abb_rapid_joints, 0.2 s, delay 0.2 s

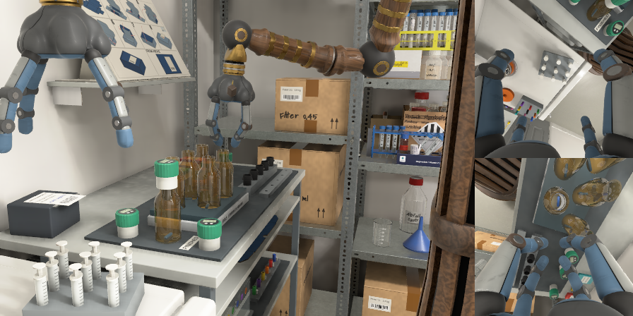R joints 64 32 -100 111 30 -98 60, 547 -140 182, 8 4 -100, 96 -27 7, 39, tips 0 -30 179, 30 0 179, 0 29 179, -30 0 179. L joints 94 58 -102 121 57 -97 118, 476 452 291, 0 0 -100, -1 -100 0, 195, tips 0 110 179, 110 0 179, 0 -110 179, -110 0 179. Torso joints 673. Base. Camera -71 910 398, 48 -85 -22, -87 -49 1
T_ROB_R: MoveAbsJ [64.1,31.6,-99.8,111.2,30.0,-98.0,60.4], vmax, fine, tool0;
T_ROB_R: g_MoveTo 39.5;
T_ROB_R: Set_thumb [0.0,-29.6,178.9];
T_ROB_R: Set_index [29.5,-0.3,178.9];
T_ROB_R: Set_middle [-0.4,29.5,178.9];
T_ROB_R: Set_ring [-29.7,0.0,178.9];
T_ROB_L: MoveAbsJ [94.1,57.8,-101.9,121.4,56.6,-97.3,118.0], vmax, fine, tool0;
T_ROB_L: g_MoveTo 195.4;
T_ROB_L: Set_thumb [0.0,109.7,178.8];
T_ROB_L: Set_index [109.8,0.0,178.8];
T_ROB_L: Set_middle [0.0,-109.8,178.8];
T_ROB_L: Set_ring [-109.8,0.0,178.8];
Set_torso [673.0];
Set_base [0.0,0.0,0.0];

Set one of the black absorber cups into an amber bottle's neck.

T_ROB_R: MoveAbsJ [74.3,34.8,-105.0,106.3,32.9,-93.8,52.5], vmax, fine, tool0;
T_ROB_R: g_MoveTo 39.6;
T_ROB_R: Set_index [29.7,-0.3,178.8];
T_ROB_R: Set_middle [-0.4,29.6,178.8];
T_ROB_R: Set_ring [-29.7,0.0,178.7];
T_ROB_L: MoveAbsJ [94.1,57.8,-101.9,121.3,56.5,-97.3,117.9], vmax, fine, tool0;
Set_base [0.1,0.0,0.0];
